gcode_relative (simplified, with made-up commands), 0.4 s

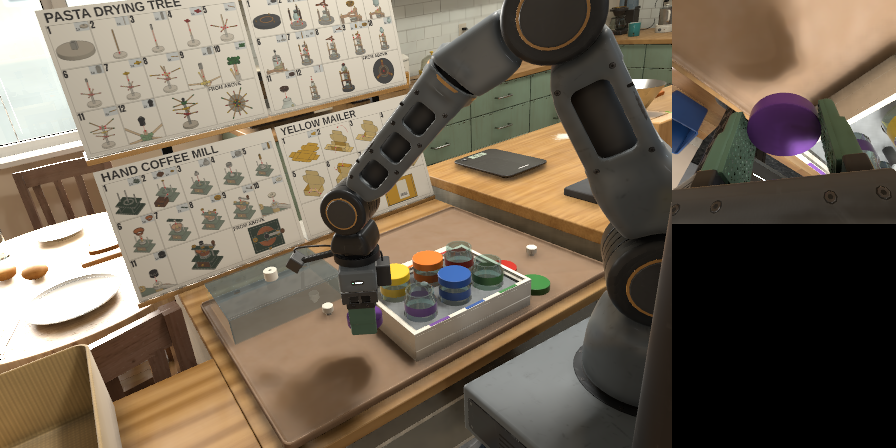R 352 245 107, 0 1 -100, 85 -52 -1, 56. Base. Camera -220 528 552, 83 -38 -41, -46 -88 -13

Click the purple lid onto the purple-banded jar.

G91 G1 X6.5 Y-79.7 Z30.1 A0.1 B-0.2 C-9.4 S46.5
